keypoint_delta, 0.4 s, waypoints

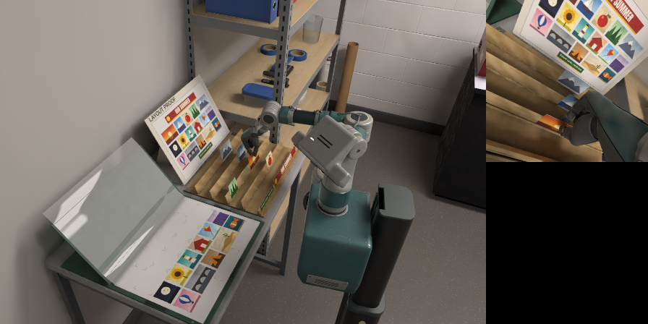R 69 1029 1365, 18 98 -7, -83 19 52, 0, tips 15 37 124, 16 54 126, 7 44 74, -10 40 66, -22 39 60. Base. Camera 1084, 2 62 78, 100 -3 0

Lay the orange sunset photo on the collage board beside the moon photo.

R499480500502500500502500500t501507499i502492498m500500498r500500500l501500499 B500500500
